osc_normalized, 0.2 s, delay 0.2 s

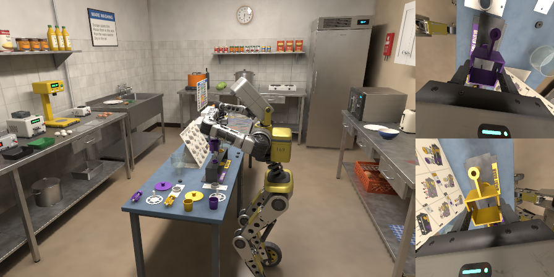R 370 -324 254, 0 -1 -100, -100 -1 0, 60. L 365 -115 253, -1 -1 -100, 100 1 -1, 60. Base. Camera -35 1597 875, 24 -92 -32, -97 -25 -2

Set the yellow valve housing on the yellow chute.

[0.001, 0.000, -0.034, 0.000, 0.000, 0.000, 0.10, 0.005, -0.005, -0.027, 0.000, 0.000, 0.000, 0.10, 0.000, 0.000, 0.000]
